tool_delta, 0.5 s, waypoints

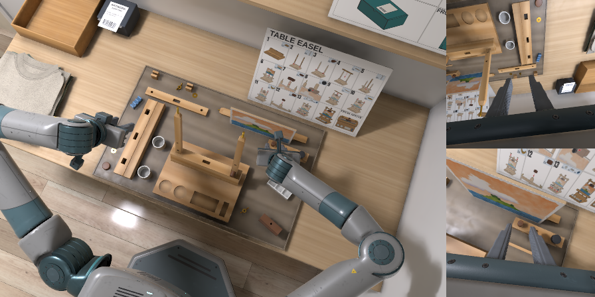R 175 1365 401, 5 87 50, 99 0 -10, 39. L -286 1118 398, 17 88 43, -93 0 37, 38. Camera 1455, 0 96 28, 100 0 0

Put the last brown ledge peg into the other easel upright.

R501500541 L500500500
